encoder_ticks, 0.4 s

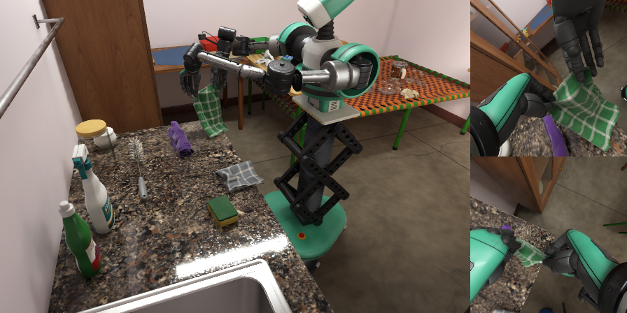R joints 76 52 -55 119 77 -103 162, 466 -139 327, 34 63 -70, 0 -74 -67, 0, tips 14 40 124, 21 50 126, 4 48 126, -12 46 122, -28 49 110. L joints 95 -1 -78 46 109 -73 -46, 553 -130 314, 0 -1 -100, 1 100 -1, 0, tips 15 -38 125, 22 -51 126, 4 -48 125, -13 -47 122, -28 -49 110. Torso joints 295. Base. Camera 803 1080 826, -27 -77 -57, -94 34 -1
2907,2638,1428,3403,2921,873,3895,0,14,40,124,21,50,126,4,48,126,-12,46,122,-28,49,110,3132,2041,1161,2572,3286,1222,1522,0,15,-38,125,22,-51,126,4,-48,125,-13,-47,122,-28,-49,110,295,0,0,2048

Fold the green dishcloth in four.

2990,2620,1414,3366,2985,838,3888,0,20,79,102,19,29,115,5,36,119,-12,46,122,-28,50,110,3167,2032,1181,2549,3293,1185,1528,0,20,-78,102,18,-26,114,5,-37,119,-13,-48,121,-28,-49,110,295,0,0,2048
